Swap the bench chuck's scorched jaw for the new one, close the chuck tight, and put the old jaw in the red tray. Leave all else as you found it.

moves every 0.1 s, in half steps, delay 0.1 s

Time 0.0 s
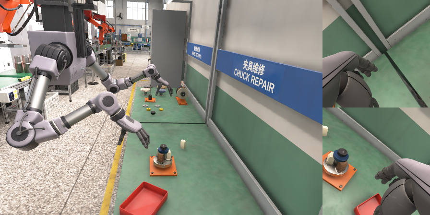C519 R471614450500600500600500507096t515488623i526605624m505606625r484606622l460602603e376594419 L507614647500600500400500493096t515512623i526395624m505394625r484394622l460398603e410596627

hold
R500496500 L500496500
R500486500e500486500 L500486500e500486500
R500470500e499470502 L500470500e500468500
R500456500e500456500 L500456500e500456500
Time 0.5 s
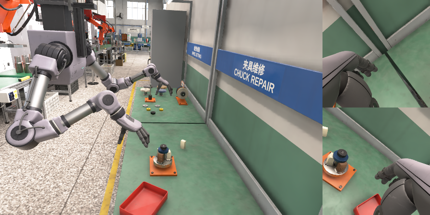C519 R471612450500600500600500507096t515488623i526605624m505606625r484606622l460602603e376593418 L507611647500600500400500493096t515512623i526395624m505394625r484394622l460398603e411595627

R500448500e503448490 L500448500e502454501
R500448500e503448490 L500448500e504454502
R500454500e502454496 L500454500e502456501
R500458500e500458500 L500458500e500458500
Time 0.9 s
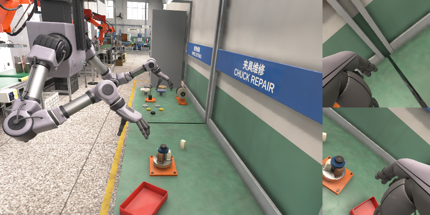C519 R471601450500600500600500507096t515488623i526605624m505606625r484606622l460602603e376583417 L507601647500600500400500493096t515512623i526395624m505394625r484394622l460398603e411586627

R500458500e500458500 L500460500e500458500
R500456500e501456498 L500456500e500456500
R500456500e501456498 L500456500e500456500
R500458500e499458502 L500458500e500458500
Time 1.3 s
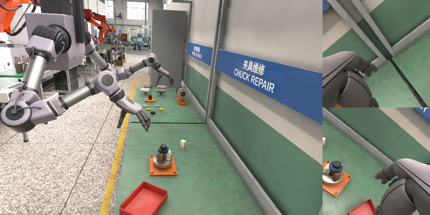C519 R471592450500600500600500507096t515488623i526605624m505606625r484606622l460602603e376574417 L507592647500600500400500493096t515512623i526395624m505394625r484394622l460398603e411577627

R500460500e499458502 L500458500e500458500
R500462500e498462504 L500462500e498458499
R500472500e496470513 L500472500e497462496
R500486500e496484513 L500486500e497476496
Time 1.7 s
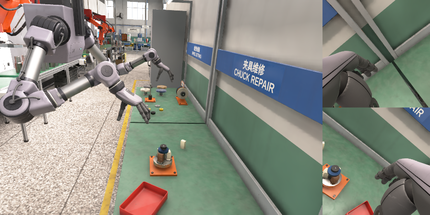C519 R471584450500600500600500507096t515488623i526605624m505606625r484606622l460602603e376565417 L507584647500600500400500493096t515512623i526395624m505394625r484394622l460398603e411568627

hold
hold
hold
hold
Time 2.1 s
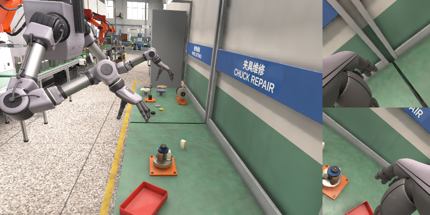C519 R471583450500600500600500507096t515488623i526605624m505606625r484606622l460602603e375564419 L507583647500600500400500493096t515512623i526395624m505394625r484394622l460398603e410565627

hold
B501500508
L500500500 B504500524
B508499543
B510499556
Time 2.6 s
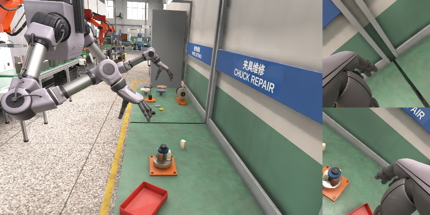C519 R474583452500600500600500509096t515488623i526605624m505606625r484606622l460602603e379564419 L504583650500600500400500491096t515512623i526395624m505394625r484394622l460398603e408565628

B511499561
B510499559
B508499548
B506500532
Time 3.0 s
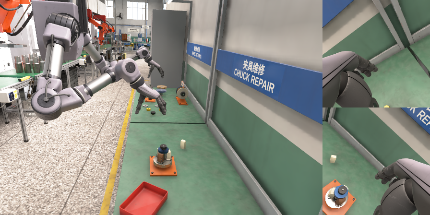C519 R489583472500600500597500526096t515488623i526605624m505606625r484606622l460602603e402564423 L487583672500600500403500474096t515512623i526395624m505394625r484394622l460398603e396565634

B502500512
hold
hold
hold
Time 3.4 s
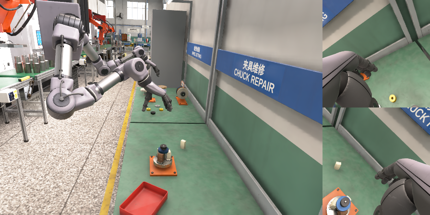C519 R494583479500600500595500531096t515488623i526605624m505606625r484606622l460602603e409564425 L480583678500600500405500469096t515512623i526395624m505394625r484394622l460398603e391565635

hold
hold
hold
hold
Rr501487501l501497502
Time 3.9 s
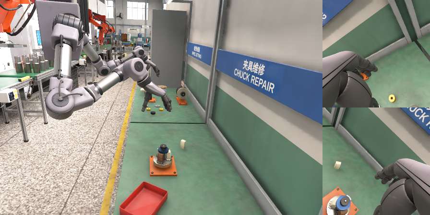C519 R494583478500600500595500531096t515488623i526605624m505606625r484606622l460602603e409564425 L480583678500600500405500469096t515512623i526395624m505394625r484394622l460398603e391565635

Rr503461494l505476506
Rr505440468l511445493
Rr503450451l512441464
Rr501476453l507464452
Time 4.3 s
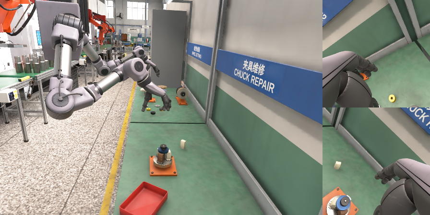C519 R494583478500600500595500531096t515488623i526605624m505606625r488552603l469558604e409564425 L480583678500600500405500469096t515512623i526395624m505394625r484394622l460398603e391565635

Rl501491466
Rr500500491l500500489
Rt500501500i500499500m500499500l500501496
R502506501500510500500t500504501i500496501m500496500
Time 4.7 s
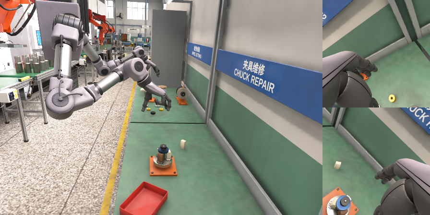C519 R494583478500600500595500531096t515488623i526605624m505606625r489540567l473537562e409564425 L480583678500600500405500469096t515512623i526395624m505394625r484394622l460398603e391565635

R506516502500522500500t500507501i499493501m500493500
R509528508500536500500t500509501i499491501m500490500
R509536508500548500500t500510500i499490500m500489500
R509544511500558500500t500510500i499490500m500489500
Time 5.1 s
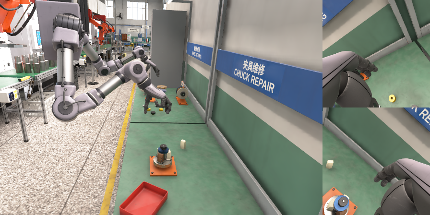C519 R495587479500600500599500513085t515497624i525596626m505597625r489540567l473537560e407574440 L480583678500600500405500469096t515512623i526395624m505394625r484394622l460398603e391565635

R509548511497564500500t500511500i499490500m500489500
R512550510497566500500t500511500i499490500m500489500
R512548510498568499500t500502500i500495500m500493500
R512550510498570499500t500513499i500496499m500495499r500501498l500500499
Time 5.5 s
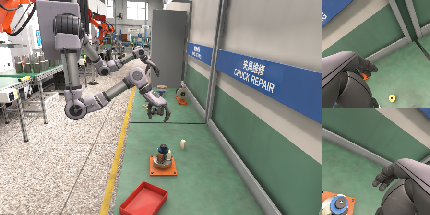C519 R497597481500600501595501468058t515510624i524583626m505583625r489540567l473537560e403585473 L480583678500600500405500469096t515512623i526395624m505394625r484394622l460398603e391565635

R514550512497568500500t500501500i500499500m500499500r500501500l500501500
R515550510497568500500t500504500i500497500m500497500l500500501
R515550510500570500500t500508500i500494500m500495500r500499500l500500499
R512550510500568500500t500499500i500499500m500500501l500499500
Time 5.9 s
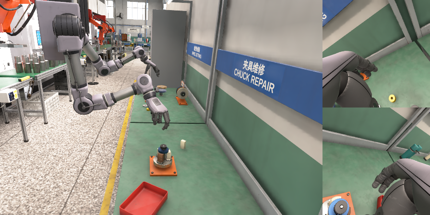C519 R500607483500600500568500427051t515514624i523580626m505579625r489540566l473538560e406584490 L480583678500600500405500469096t515512623i526395624m505394625r484394622l460398603e391565635

R512550510500568500500t500499500i500499500m500500501
R512550510500568500500i500501500m500501500l500500501
R513550509498568499500r500501501
R513550509500568500500
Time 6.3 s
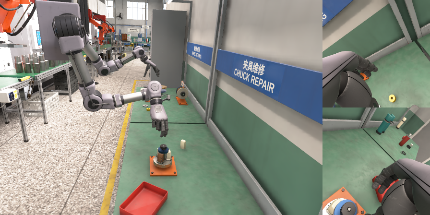C519 R503618486500600500525500403048t515515624i523578625m505579626r489539565l473537560e415582496 L480583678500600500405500469096t515512623i526395624m505394625r484394622l460398603e391565635

R513548509500568500500
R513546509500568500500
R512546508500568500500
R508544507500568500500
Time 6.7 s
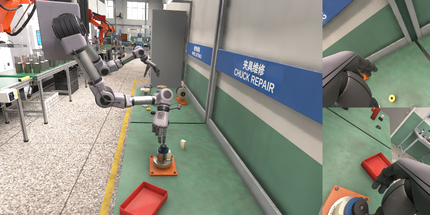C519 R505628488500600500477500403048t515515624i523578625m505578625r489540566l473537560e429578499 L480583678500600500405500469096t515512623i526395624m505394625r484394622l460398603e391565635

R505540504500568500500
R503534503500564500500
R502530501500560500500t500501500i500499500m500499500
R501524498500550500500t500502500
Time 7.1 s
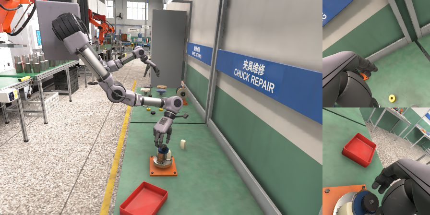C519 R506636489500600499436500423048t515515624i523578625m505578625r489540567l473537560e443571500 L480583678500600500405500469096t515512623i526395624m505394625r484394622l460398603e391565635

R500518500502538501500t500509499i500496499m500496499r500500498l500500499
R500510500503520500500t500502500i500498500m500498500r500500499
R500504500501508498500t500506500i500497500m500497500
Rt500497501i500501501m500500501r500500501
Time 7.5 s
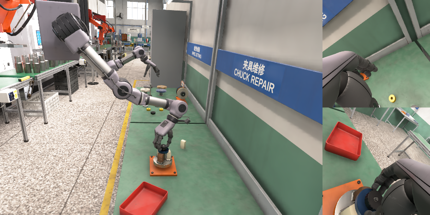C519 R506639488500600500420500440041t515520624i523575625m505576625r489540565l473537559e451566499 L480583678500600500405500469096t515512623i526395624m505394625r484394622l460398603e391565635

Ri500501500
Rt500499500i500499500m500499500l500500501
Rt500505500i500495500m500495500
R500498500500498500500t500506500i499492500m500492500
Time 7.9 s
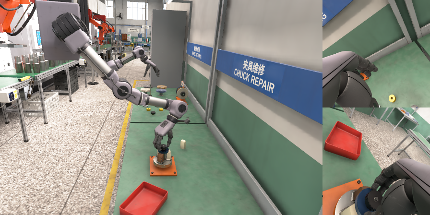C519 R506639489500600500420500441041t515519625i523575625m505575625r489540566l473537559e451566498 L480583678500600500405500469096t515512623i526395624m505394625r484394622l460398603e391565635

Rt500505500i500495500m500495500
R500498500500496500500t500505500i499494500m500494500
Rt500502499i500498499m500498499
R499498502500496500500t501518495i499491498m500491497r500500498l500500498
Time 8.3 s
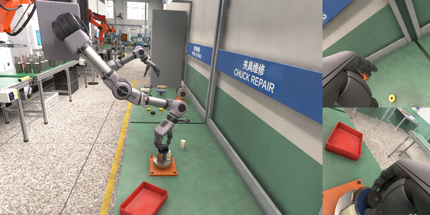C519 R506639488500600500421500439029t515524625i522569626m505568626r489540566l473537560e450566498 L480583678500600500405500469096t515512623i526395624m505394625r484394622l460398603e391565635

R500500500500480500500t503532488i499485495m500486493r500500497
R500500500500458500500t504538484i498481494m500482492l500500497
R500500500500426500500t504536485r500500497
R500500500500398500500i498480494r500500497l500500498
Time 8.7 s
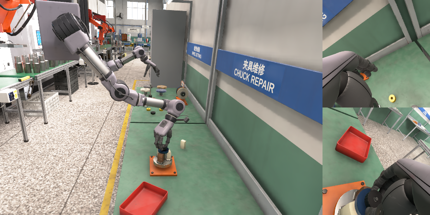C519 R506639489500600500435500424025t515527624i522568625m505567625r489540563l473537557e447568499 L480583678500600500405500469096t515512623i526395624m505394625r484394622l460398603e391565635

R497498500500380500500t504534486i498481494m500483493l500500498
R497500500498376499500t503531488i499483495m500485494r500500497l500500498
R497500500498378499500t502527491i499485496m500486495l500500498
R497500500501374498500t502524492i499487496m500488496r500501497l500501498
